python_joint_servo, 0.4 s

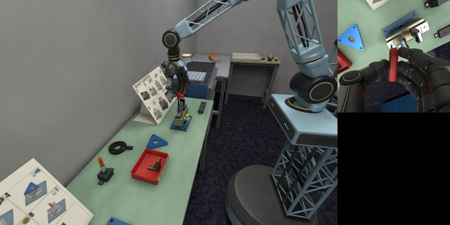R joints -7 26 -6 96 2 63 130, 708 29 1117, -8 -1 -100, -63 -78 6, 12, tips 0 -19 176, 30 16 178, 0 16 177, -30 16 177. Torso joints 530. Camera 573 858 1511, 19 -82 -53, -98 -20 -4
arm.servo_j([-0.127, 0.455, -0.103, 1.674, 0.037, 1.100, 2.265])
arm.gripper.move(0.012)
arm.move_thumb(0.000, -0.019, 0.176)
arm.move_index(0.030, 0.016, 0.178)
arm.move_middle(0.000, 0.016, 0.177)
arm.move_ring(-0.030, 0.016, 0.177)
torso.move(0.530)

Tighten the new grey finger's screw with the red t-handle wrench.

arm.servo_j([-0.205, 0.453, -0.237, 1.690, 0.161, 1.090, 2.833])
arm.gripper.move(0.000)
arm.move_thumb(0.000, 0.003, 0.166)
arm.move_index(0.030, 0.002, 0.172)
arm.move_middle(0.000, 0.005, 0.173)
arm.move_ring(-0.030, 0.003, 0.172)
